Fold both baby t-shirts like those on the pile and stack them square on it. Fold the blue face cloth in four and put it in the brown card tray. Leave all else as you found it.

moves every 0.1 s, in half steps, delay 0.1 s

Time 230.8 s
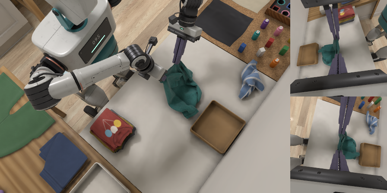C569 R497725352532594514576483438003e411647308 L511724370478584450423516562003e513691473

R471540522503500505500 L471540522503502505500
R471540522503500505500 L471540522505500504500
R473540524503500505500 L473538524505500504500
R471540522504500507500 L473540524503500505500
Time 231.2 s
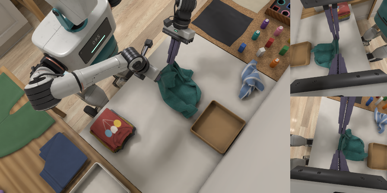C569 R491734357529594516577487437003e411648308 L505733375475584452423513563003e512694478

R471542522506500506500 L473542524503500505500
R471540522505500504500 L471542522503500505500
R471540522503500505500 L473540521505500504500
R473542521503500505500 L474540523505500504500e492504517
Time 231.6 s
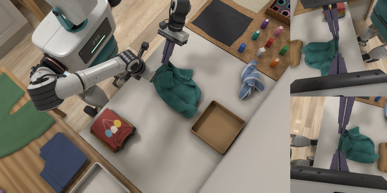C569 R485742362526595519577492437003e412649308 L499741379472584454423509563003e510698484

R473542521505500504500e512500509 L473542521504500507500
R473542521505498504500 L473542521504500507500
R474542523503498505500 L474542523505500504500
R473544521504500507500 L476544522505500504500
